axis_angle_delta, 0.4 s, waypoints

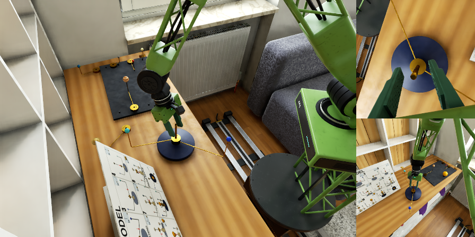R 677 192 101, -33 12 -93, 35 94 0, 46. Base. Camera 573 723 786, 12 -65 -75, -98 -19 1

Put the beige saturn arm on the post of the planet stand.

position: 5.8 -0.9 7.3; rotation: -0.17 -0.35 -0.92 15.7
base: 0.0 0.0 0.0
